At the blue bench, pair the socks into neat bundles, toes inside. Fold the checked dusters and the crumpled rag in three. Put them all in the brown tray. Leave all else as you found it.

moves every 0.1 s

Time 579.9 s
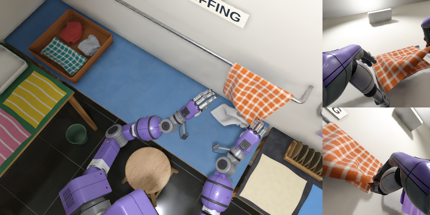C569 R601755329566527571518404520000t515539625i521550626m505549626r487547621e534777224 L557765358587502548498600499093t515507624i521400626m504400626r487400622e448823331

L510497505505499491500
L512497507505499491500e527511480
L514499508505499491500
L515497508506499490500
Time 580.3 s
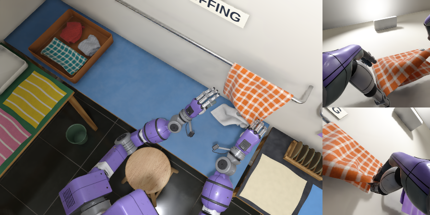C569 R601755329566527571518404520000t515539625i521550626m505549626r487547621e534777224 L562763360586488549511599506093t515507624i521400626m504400626r487400622e458828324

L516496509506500490500
L518496510506501490500
L520496511505500491500
L520494511504500493500
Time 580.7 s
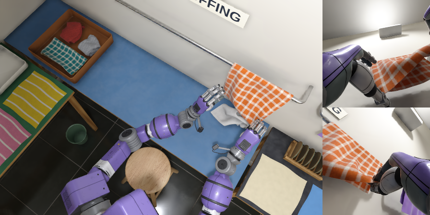C569 R601755329566527571518404520000t515539625i521550626m505549626r487547621e534777224 L569761364583471548525596514093t515507624i521400626m504400626r487400622e466816326

L516493508503500496500
L511491506502500497500
L506491504
L502490502
